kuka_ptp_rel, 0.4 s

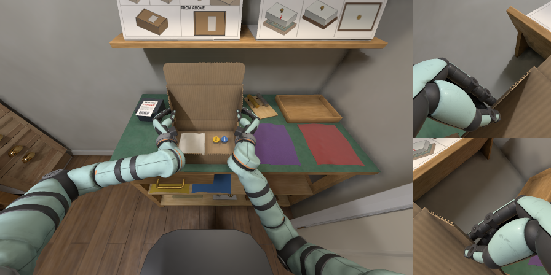R joints 18 4 -24 120 -36 -68 155, 544 -128 196, 92 38 1, 38 -92 0, 2, tips 14 30 105, 21 44 106, 4 45 105. L joints 49 41 -61 121 104 118 -46, 544 132 195, 93 -37 0, -37 -93 0, 4, tips 13 -29 105, 18 -45 106, 3 -46 105. Torso joints 221. Base. Head 0 43. Camera 154 0 537, 62 0 -79, 0 -100 0

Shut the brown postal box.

R: PTP_REL {A1 0.70, A2 -2.44, A3 -1.85, A4 -1.35, A5 -2.38, A6 -1.86, A7 0.90}
R: GRIP(3.9)
R: SET_thumb({thumb_x -1.0, thumb_y -2.3, thumb_z 0.7})
R: SET_index({index_x 0.8, index_y 4.8, index_z 0.7})
R: SET_middle({middle_x 0.1, middle_y 4.2, middle_z 0.9})
L: PTP_REL {A1 0.41, A2 -4.00, A3 0.16, A4 -1.49, A5 -2.94, A6 2.77, A7 -3.76}
L: GRIP(3.0)
L: SET_thumb({thumb_x 0.4, thumb_y 2.2, thumb_z -0.1})
L: SET_index({index_x 0.7, index_y -1.2, index_z -0.1})
L: SET_middle({middle_x -0.3, middle_y -2.0, middle_z 0.3})
